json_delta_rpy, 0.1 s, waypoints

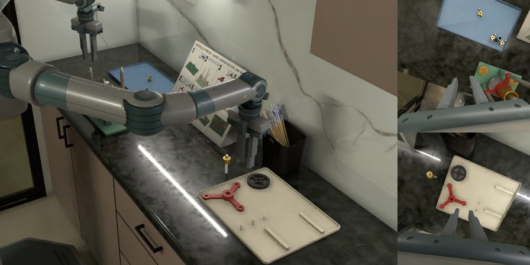R 638 -611 189, 0 1 -100, 24 -97 -1, 29. L 518 353 200, 0 1 -100, 49 -87 -1, 37. Base. Camera -231 -1711 1140, 46 72 -52, 85 -53 1

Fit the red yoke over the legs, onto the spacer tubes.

{"right": {"position": {"x": 0.9, "y": 10.0, "z": 5.8}, "rotation": {"roll": -0.7, "pitch": 0.0, "yaw": 0.1}}, "left": {"position": {"x": 0.0, "y": 9.9, "z": -3.7}, "rotation": {"roll": -0.5, "pitch": 0.0, "yaw": 0.1}}, "base": {"forward": 1.3, "left": 66.0, "turn_left": 0.2}}
